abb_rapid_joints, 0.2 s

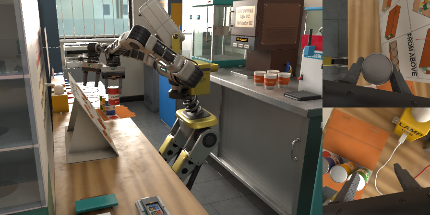R joints 111 59 -99 103 -77 81 -1, 467 -246 145, 18 19 -96, 70 -72 -1, 74. L joints 128 3 -112 97 114 -101 -23, 384 61 167, 13 52 -85, 97 -24 0, 53. Torso joints 347. Base. Camera 592 1490 505, -29 -92 -28, -95 30 -1
T_ROB_R: MoveAbsJ [111.3,59.4,-99.1,103.0,-76.6,81.1,-0.6], vmax, fine, tool0;
T_ROB_R: g_MoveTo 74.3;
T_ROB_L: MoveAbsJ [127.5,3.4,-111.7,96.5,114.5,-100.5,-23.4], vmax, fine, tool0;
T_ROB_L: g_MoveTo 53.0;
Set_torso [347.1];
Set_base [0.0,0.0,0.0];

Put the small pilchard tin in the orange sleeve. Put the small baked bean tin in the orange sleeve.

T_ROB_R: MoveAbsJ [111.9,58.8,-99.8,99.6,-77.5,83.0,0.7], vmax, fine, tool0;
T_ROB_L: MoveAbsJ [124.3,-4.6,-111.9,89.1,116.4,-100.0,-19.6], vmax, fine, tool0;
T_ROB_L: g_MoveTo 44.0;
